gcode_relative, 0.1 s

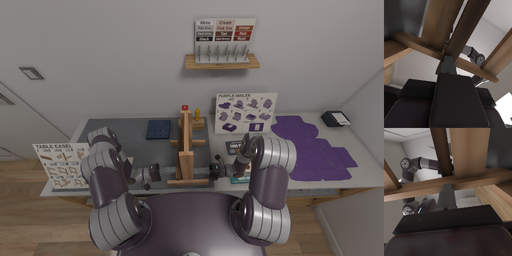R 301 -26 164, 0 100 0, 0 0 -100, 0. L 312 89 162, 15 -99 -4, 26 0 97, 0. Base. Head -1 53. Camera 17 -1 925, 60 -1 -80, -2 -100 0

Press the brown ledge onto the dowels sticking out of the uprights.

T1 G91 G1 X0.1 Y1.8 Z0.4
T2 G91 G1 X-0.4 Y-0.2 Z-0.4 A0.0 B0.0 C0.0 S0.2
